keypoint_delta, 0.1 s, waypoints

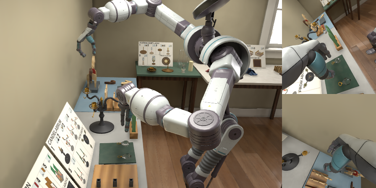R -335 422 1741, 27 96 3, -96 27 2, 50, tips 21 23 153, 30 93 154, 6 93 155. L -54 701 1267, -4 100 -9, 17 -8 -98, 57, tips 22 -19 153, 33 -96 155, 9 -97 154. Base. Camera 1653, 2 37 93, 100 -4 0

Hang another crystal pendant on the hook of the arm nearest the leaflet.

R501500500503500502494502501t500499500i500500500m500500500 L491520475500498502500499492i500500500 B500500500
